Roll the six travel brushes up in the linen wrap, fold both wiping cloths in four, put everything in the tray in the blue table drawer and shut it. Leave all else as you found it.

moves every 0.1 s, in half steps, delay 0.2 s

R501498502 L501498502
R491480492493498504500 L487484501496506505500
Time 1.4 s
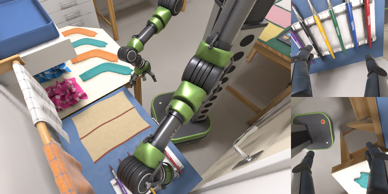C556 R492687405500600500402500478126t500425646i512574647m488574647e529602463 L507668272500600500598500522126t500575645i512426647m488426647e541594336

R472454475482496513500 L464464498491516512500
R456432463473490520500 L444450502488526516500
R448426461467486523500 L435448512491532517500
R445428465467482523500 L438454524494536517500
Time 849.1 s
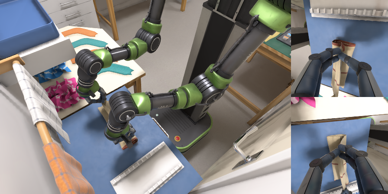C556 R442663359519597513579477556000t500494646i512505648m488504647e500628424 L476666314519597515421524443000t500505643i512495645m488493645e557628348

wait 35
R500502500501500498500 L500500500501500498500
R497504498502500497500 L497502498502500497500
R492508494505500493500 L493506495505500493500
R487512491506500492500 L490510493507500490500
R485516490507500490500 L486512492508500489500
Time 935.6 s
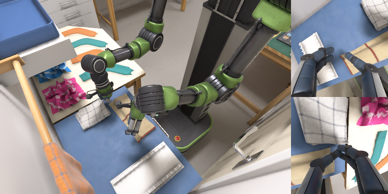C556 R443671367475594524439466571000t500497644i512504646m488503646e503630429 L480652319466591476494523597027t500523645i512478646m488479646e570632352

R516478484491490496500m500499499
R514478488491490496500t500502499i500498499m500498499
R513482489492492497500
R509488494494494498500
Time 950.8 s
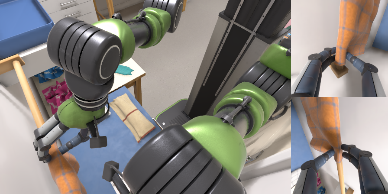C556 R448585276434559453452419466016t500480645i512512647m488512647e511564373 L475586236434559453548581534016t500522646i512489649m488489648e565574309

Ri500495499m500495499 L510492510
R500498503
Rt500502500 L499502502
R499498502i500498499m500497499 L499502502m500505499
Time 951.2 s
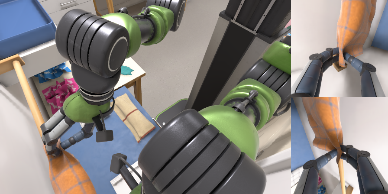C556 R451583278434559453452419466001t500486643i512504644m488505644e512564373 L478583238434558453547581534001t500514643i512496645m488495645e565575309

R502496504t500503499 L500502503
Rt500503499i500497499m500497499 L502500504
R502496504 Lt500497499i500504499
R502496504 L502500504m500505498
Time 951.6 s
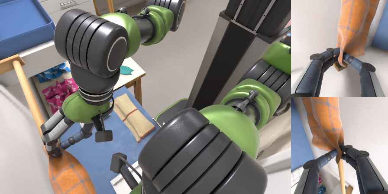C556 R451583278434559453452419466000t500487643i512503645m488504645e512564373 L478583238434558453548581534000t500513643i512497645m488496646e565575309

R504496505 Li500504499
L504500505
R504496505 L504498505t500497499m500505498
R504496505 L504498505i500505498
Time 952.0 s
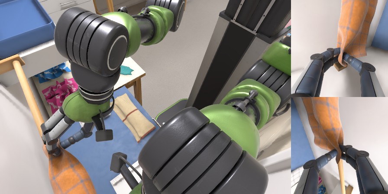C556 R451583278434559453452419466000t500487643i512503645m488504645e512564373 L478583238434558453548581534000t500513643i512497645m488497646e565575309

L504498505
R504496505 L504498505t500496499
R504496505 L504496505
R504496505 L504494505
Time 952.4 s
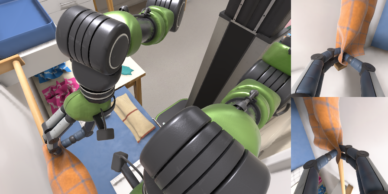C556 R451582279434559453452419466000t500487643i512503645m488504645e512565374 L479583239434559453548581534000t500513643i512498645m488498645e566575310

R504496505 L504494505
R505494506 L505494506
R505494506 L505494506
hold
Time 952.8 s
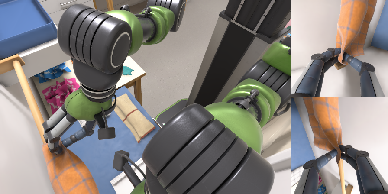C556 R452582279434559453452419466000t500487643i512503645m488504645e512565374 L479582239434559453548581534000t500513644i512498645m488498645e566575310

hold
hold
hold
hold
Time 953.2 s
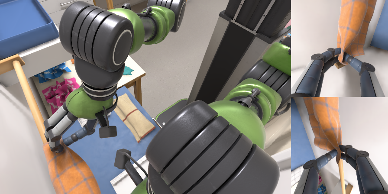C556 R452581279434559453452419466000t500487643i512503645m488504645e513565374 L480582240434559453548581534000t500513644i512498645m488498645e566575310

hold
hold
hold
hold
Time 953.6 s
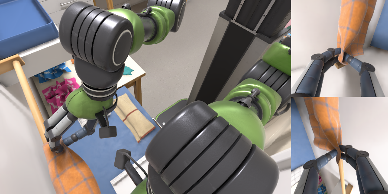C556 R452581279434559453452419466000t500487643i512503645m488504645e513565374 L480582239434559453548581534000t500513644i512498645m488498645e566575310

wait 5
R506492509498500503500t500505499i500496499m500495499 L507490507498500503500t500495498i500505498m500506498
R512482514495500507500t500507498i500495498m500494498 L512482511495500507500t500492497i500507497m500507497
R522470518492500511500t500508497i500494497m500493497 L523470519492500511500m500508497
R528460522488500516500t500509497m500492497 L530460526490500515500i500507497
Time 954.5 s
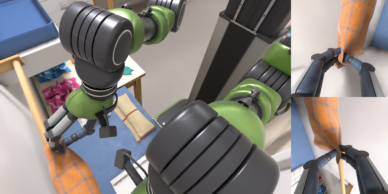C556 R452581279434559453452419466000t500487643i512503645m488504645e513565374 L480582240434558453547581534000t500513643i512498645m488498645e567575310

R535456527486500520500 L535452530487500518500t500492497
R537452531485500521500i500494498 L539450532486500520500
R541454532486500520500i500493497 L542454534485500521500
R543458535486500520500 L545458537486500520500
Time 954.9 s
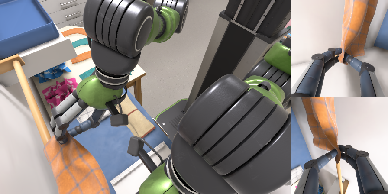C556 R457575283429550450460413471000t500487644i512503645m488504646e517570379 L485575243429550450540587529000t500513643i512499645m488499646e572579314

R548466539487500518500 L550466540486500520500
R549474545488500516500m500491496 L552472544487500518500
R548484551490500515500 L548482551490500515500
R539492556491500513500 L540490555492500511500
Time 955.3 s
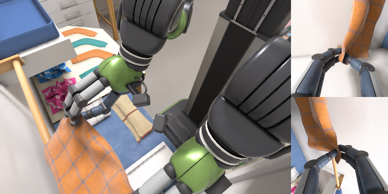C556 R464567288424536446471407479000t500487644i512503645m488504646e523575386 L492567249424536446529593521000t500513643i512499645m488499646e581583322

R517508559495500507500 L517508559497500505500
R496524558501502498500 L496524558501500498500
R476536554505502493500 L476534554505500493500
R469540551506500492500 L469540551504500491500
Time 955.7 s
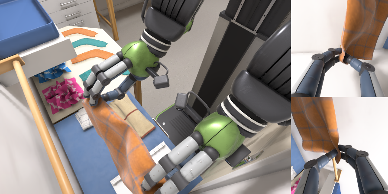C556 R471565298422527444478404484000t500487644i512503645m488504646e528580396 L500565258422528444522596516000t500513643i512499645m488499646e591586331

R464540548507500490500 L465540549505500489500
R465538546507500490500 L464540548507500490500
R462538544508502489500 L462538544507500490500
R458536542508500489500 L457536541508500489500
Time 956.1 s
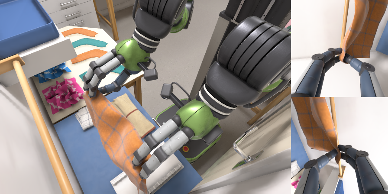C556 R466573307423533445473406481000t500487644i512503645m488504646e528583404 L494572267423533445527594519000t500513643i512499645m488499646e592586334

R452536537508500489500 L452534537508502489500
R449536535508500489500 L449534535508502489500
R447536531508500489500 L448536532508500489500
R447534531507500490500 L447534531508500489500
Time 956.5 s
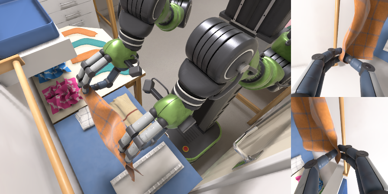C556 R459580314426541447467409476000t500487644i512503645m488504646e526584407 L487579274426541447533591523000t500513643i512499645m488499646e588586333

R447532531507500490500 L447532531510500490500
R447532531508500489500 L448532532510500490500
R446530528508502489500 L447530531508502489500
R444528527508502489500 L443528526508502489500
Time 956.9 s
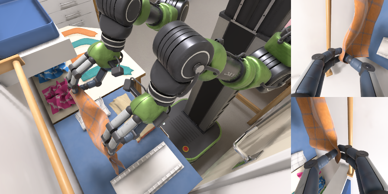C556 R448587319429548449461412472000t500487644i512503645m488504646e523583408 L477586280429548449540587528000t500513644i512499645m488499646e581584331

R443522521508500489500 L442522520508500489500
R444514517509500487500 L445514515508500489500
R453508511508500489500 L455508512507500490500
R465504507 L467504509506500492500
